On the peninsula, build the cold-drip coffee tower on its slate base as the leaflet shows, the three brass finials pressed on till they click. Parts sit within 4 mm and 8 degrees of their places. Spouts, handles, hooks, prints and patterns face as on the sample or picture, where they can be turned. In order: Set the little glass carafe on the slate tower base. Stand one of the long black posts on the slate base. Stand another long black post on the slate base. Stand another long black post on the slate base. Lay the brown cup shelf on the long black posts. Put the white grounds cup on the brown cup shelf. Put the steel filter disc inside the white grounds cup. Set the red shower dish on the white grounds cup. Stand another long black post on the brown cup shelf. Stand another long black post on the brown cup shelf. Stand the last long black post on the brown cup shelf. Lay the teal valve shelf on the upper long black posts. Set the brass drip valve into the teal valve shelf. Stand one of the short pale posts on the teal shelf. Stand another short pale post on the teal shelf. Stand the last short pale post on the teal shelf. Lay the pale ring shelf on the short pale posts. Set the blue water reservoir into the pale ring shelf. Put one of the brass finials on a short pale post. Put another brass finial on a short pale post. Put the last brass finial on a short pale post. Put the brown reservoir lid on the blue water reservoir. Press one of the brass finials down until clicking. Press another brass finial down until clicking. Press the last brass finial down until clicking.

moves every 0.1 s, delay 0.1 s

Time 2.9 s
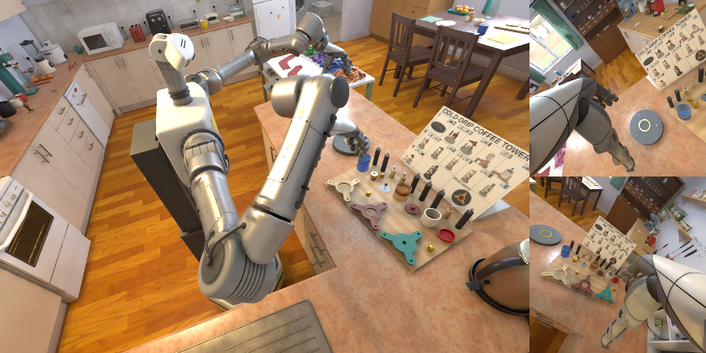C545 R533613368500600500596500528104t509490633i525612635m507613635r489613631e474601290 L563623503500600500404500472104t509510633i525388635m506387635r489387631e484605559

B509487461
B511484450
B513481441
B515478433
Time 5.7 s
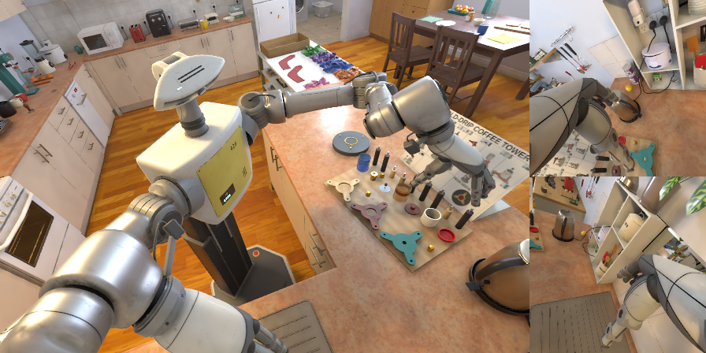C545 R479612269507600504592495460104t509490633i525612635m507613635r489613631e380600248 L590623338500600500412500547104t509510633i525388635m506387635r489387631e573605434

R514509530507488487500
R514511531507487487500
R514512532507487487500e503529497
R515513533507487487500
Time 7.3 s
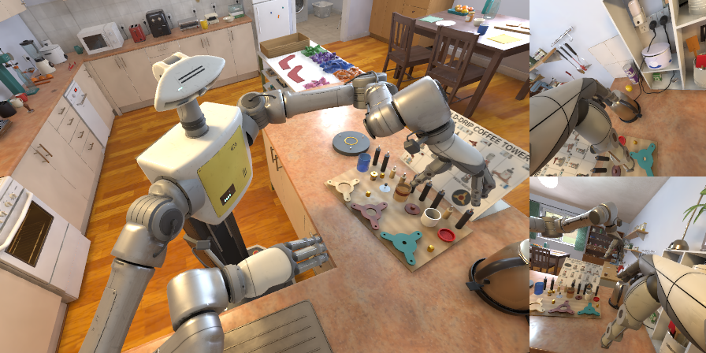C545 R501631310545577546585448504104t509490633i525612635m507613635r489613631e392646246 L590623338500600500412500547104t509510633i525388635m506387635r489387631e573605434

hold
hold
hold
R499498503
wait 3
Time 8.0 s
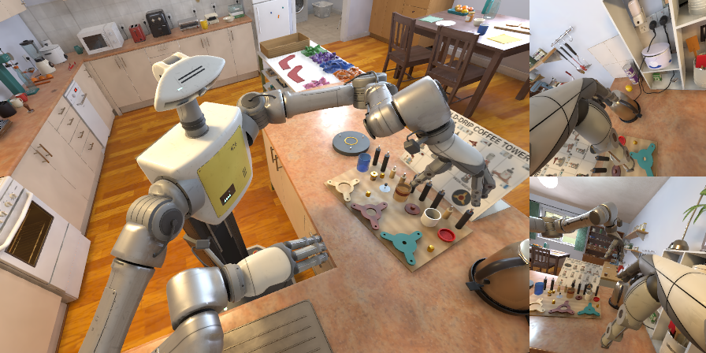C545 R501631310545577546585448504104t509490633i525612635m507613635r489613631e392646246 L590623338500600500412500547104t509510633i525388635m506387635r489387631e573605434

hold
Lr500509501
Lr499540495
Li501500500r500566467
Lr500556446
Lr502528451
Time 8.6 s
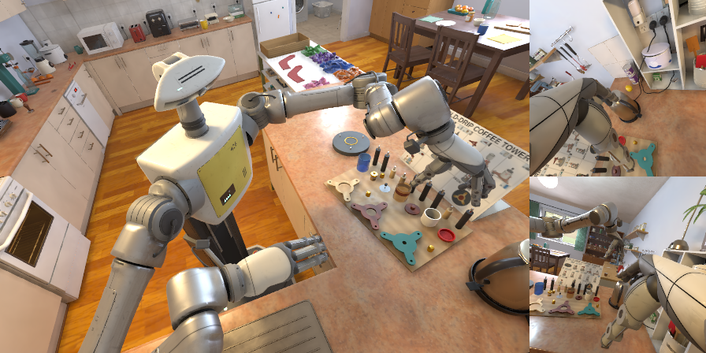C545 R501631310545577546585448504104t509490633i525612635m507613635r489613631e392646246 L590623338500600500412500547104t509510633i525388635m506387635r487429624e573605434

hold
Lr501500490
Lr500499495
Le500508494
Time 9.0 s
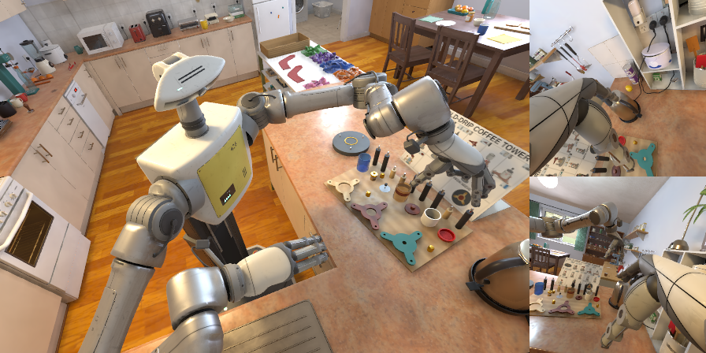C545 R501631310545577546585448504104t509490633i525612635m507613635r489613631e392646246 L590623338500600500412500547104t509510633i526388635m506387635r489457575e573605434

Re499499499 Le501524487
Re499498500 Le500536480
Le497540475
Le495539474
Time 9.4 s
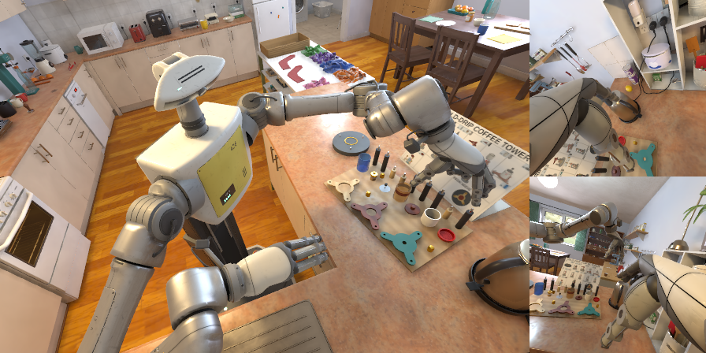C545 R501631310545577546585448504104t509490633i525612635m507613635r489613631e392645246 L590623338500600500412500547104t509510633i526388635m506387635r489456572e573614429

Le495528480
hold
hold
hold
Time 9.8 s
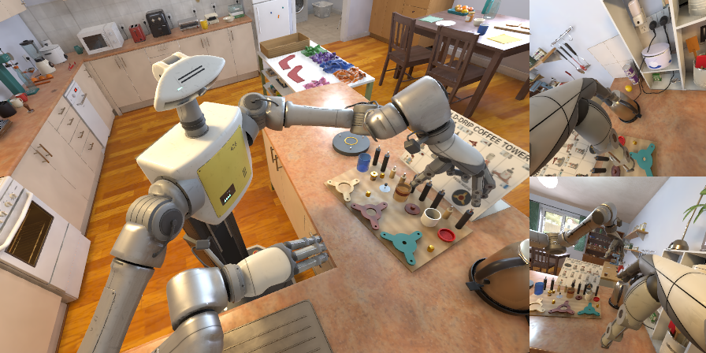C545 R501631310545577546585448504104t509490633i525612635m507613635r489613631e392645246 L591623338500600500412500547104t509510633i526388635m506387635r489456572e571625422

L501501508t501496501i500503501m500502500e502495510
L505504515t501493501i500506501m500506500e504491523
L509510523500501500500i500505500m500509500e504492535
L511519530500503500500t501496500i500503500m500505500e503492545
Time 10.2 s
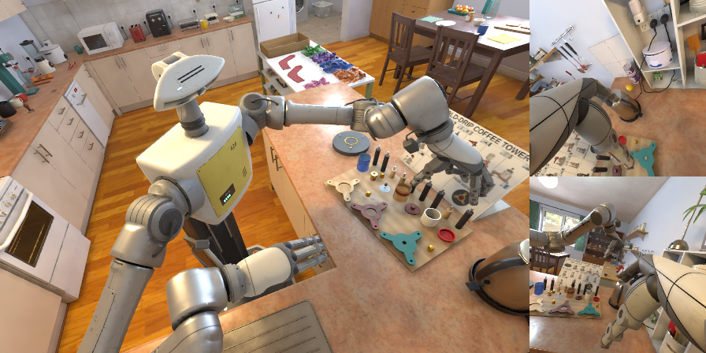C545 R501631310545577546585448504104t509490633i525612635m507613635r489613631e392646246 L591624341500600500412500547100t509506634i526391636m506390635r489456572e572623427

L513528536500503500500t501497499i500503499m500505500e499501553
L515534540499503500500t500501500i499500500m500501500e495514553
L515537540499504501500t500484501i499509501m500509500r500500498e492521547
L515541540500504501500t500498500i500502500m500501500r500500499e489524546
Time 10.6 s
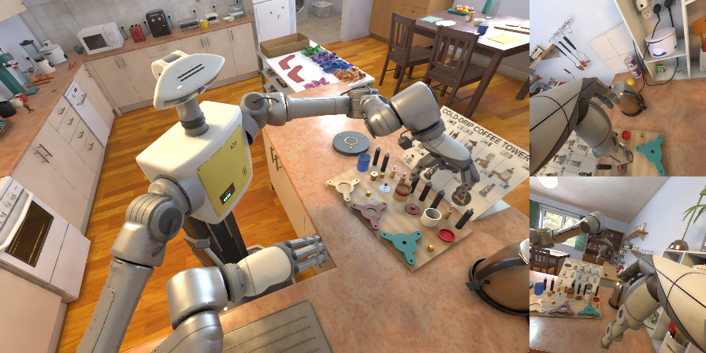C545 R501630311545577546585448504104t509490633i525612635m507613635r489613631e392645246 L597635354501600500414500550089t510502634i526396635m506397635r489456572e572624448

L515539539500503500500t500490501i500505501m500505500e486525544
L514540539500503500500t499506499i501498499m500497500e484527539
L515541539500503500500r500500501e482525537
L515540539500503500500t499506499
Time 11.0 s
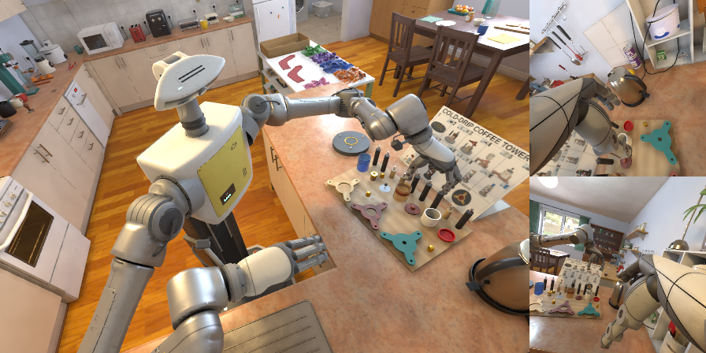C545 R501631311545577546585448504104t509490633i525612635m507613635r489613631e392646246 L604652370500600500416500555078t511494635i525400636m506401635r489456571e566634467

L515540539500503500500i500499500
L514541539500503500500
L515541538500503500500
L514540537500503499500
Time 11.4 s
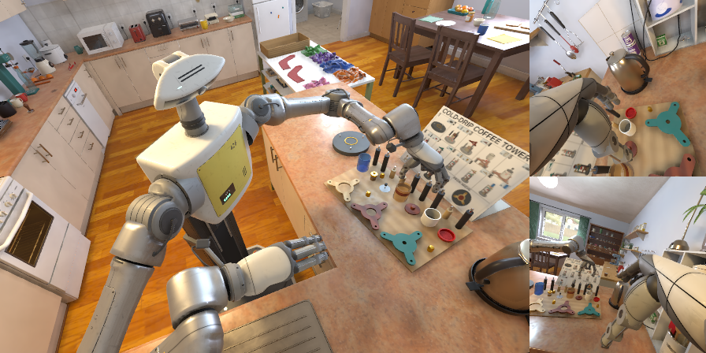C545 R501631311545577546585448504104t509490633i525612635m507613635r489613631e392646246 L611670387500600500419500559086t510500634i526398635m506398635r489456572e558641482

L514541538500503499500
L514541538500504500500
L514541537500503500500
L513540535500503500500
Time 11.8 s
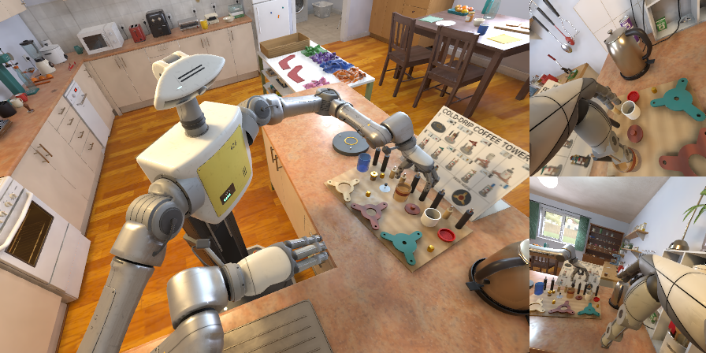C545 R501631311545577546585448504104t509490633i525612635m507613635r489613631e392646246 L617688402500600500423500563086t510500634i526398636m506398635r489456572e550645493

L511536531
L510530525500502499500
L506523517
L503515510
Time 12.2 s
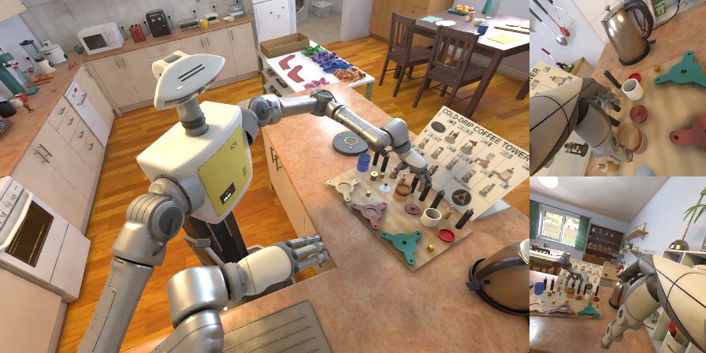C545 R501631311545577546585448504104t509490633i525612635m507613635r489613631e392646246 L623705416500600500425500566086t510500634i526398636m506398635r489456572e544648498

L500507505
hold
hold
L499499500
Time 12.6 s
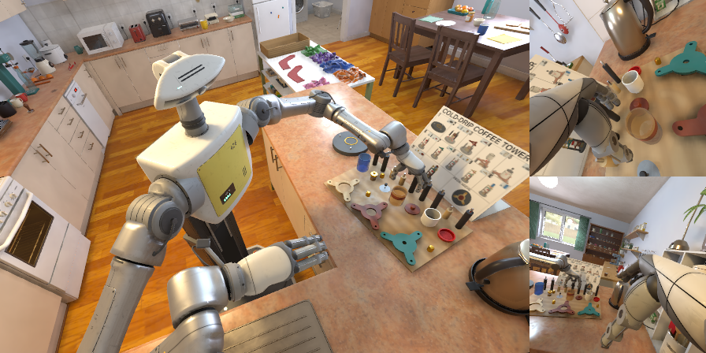C545 R501631311545577546585448504104t509490633i525612635m507613635r489613631e392646246 L624708418500600500425500566086t510500634i526398636m506398635r489456572e543649498

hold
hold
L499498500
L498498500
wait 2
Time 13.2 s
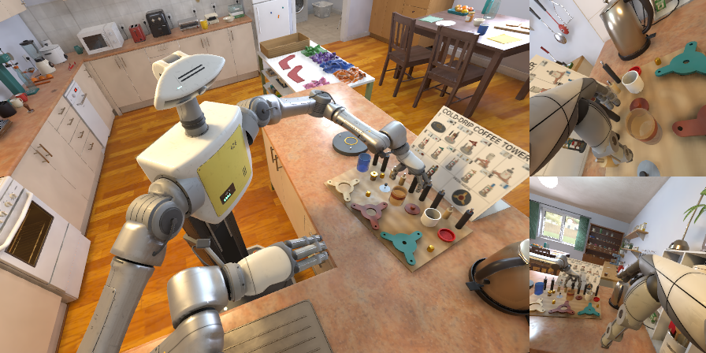C545 R501631311545577546585448504104t509490633i525612635m507613635r489613631e392646246 L624708418500600500425500566086t510500634i526398636m506398635r489456572e544649498

hold
L498498500500498500500
L497497499500495500500
L495497497500491500500
L494497496500488500500
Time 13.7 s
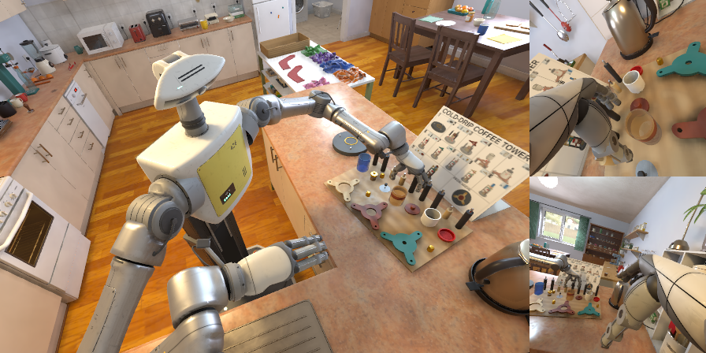C545 R501631311545577546585448504104t509490633i525612635m507613635r489613631e392646246 L623707418500600500422500562086t510500634i526398636m506398635r489456572e543650498

L493498496500485500500
L493499495500482500500
L493500495500481500500
L492500495500481500500
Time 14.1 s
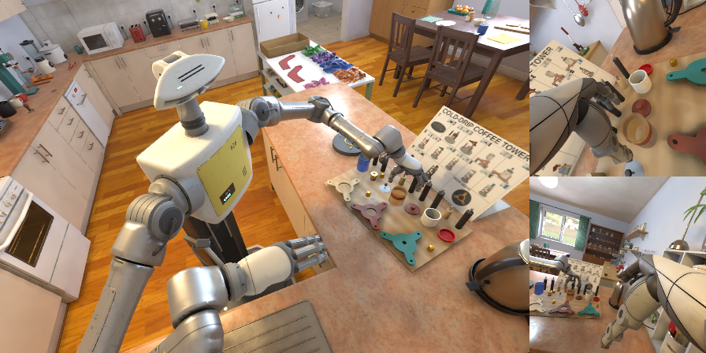C545 R501631311545577546585448504104t509490633i525612635m507613635r489613631e392646246 L621707416500600500409500542086t510500634i526398636m506398635r489456572e542655497

L493501495500483500500
L494501496500487500500
L495501497501490500500
L496501498501493500500
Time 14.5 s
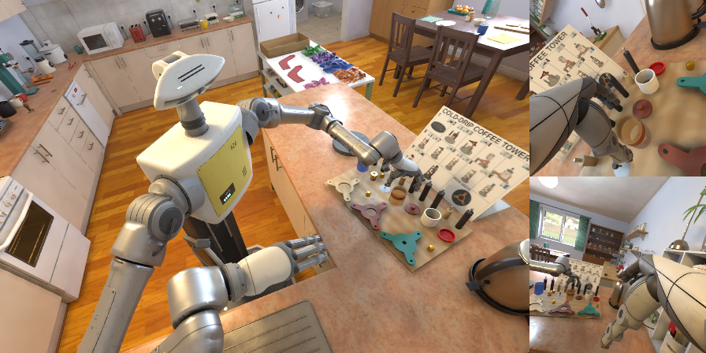C545 R501631311545577546585448504104t509490633i525612635m507613635r489613631e392646246 L618707414500600499402500521086t510500634i526398636m506398635r489456572e541662493

Le503500497
hold
hold
hold
